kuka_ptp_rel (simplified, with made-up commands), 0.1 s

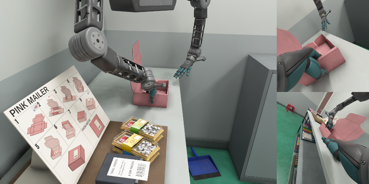R joints -41 72 -43 74 -17 52 4, -20 -456 827, 1 21 -98, -2 98 21, 30, tips 56 103 75, 27 143 97, 4 153 102, -18 143 100. L joints -32 34 -76 99 -73 -31 66, -76 -8 834, 5 -11 -99, -51 85 -12, 3, tips 18 -41 121, 26 -58 125, 5 -59 123, -12 -60 121. Torso joints 578. Base. Camera -717 851 1358, 60 -69 -40, -75 -66 1

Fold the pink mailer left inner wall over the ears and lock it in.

R: PTP_REL {A1 -0.86, A2 -1.51, A3 2.60, A4 -0.26, A5 -2.70, A6 0.71, A7 1.21}
R: GRIP(29.2)
L: PTP_REL {A1 0.10, A2 -0.15, A3 0.03, A4 -0.34, A5 -0.21, A6 0.13, A7 0.29}
L: GRIP(0.5)
SET_torso({t1 1.6})
